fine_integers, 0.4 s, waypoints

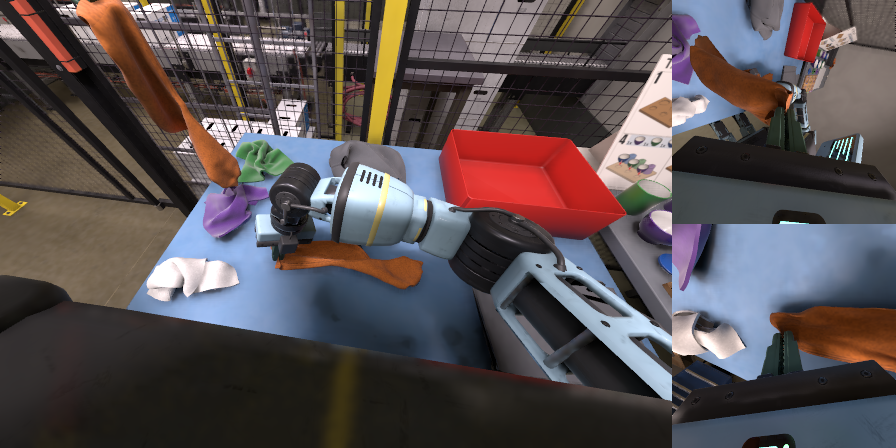R 409 180 34, -13 32 -94, 41 -85 -34, 3. L 527 374 439, 0 -83 -56, 0 -56 83, 3. Base. Head 8 54. Camera 186 11 500, 57 9 -81, 15 -99 0
40893,17994,3380,-27255,-6189,803,329,52653,37370,43893,21654,-40,44,275,0,0,0,1477,9509

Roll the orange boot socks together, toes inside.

38082,17315,2263,-27205,-6192,872,25,52663,37383,43886,21652,-37,42,6,15,2,0,1451,9509
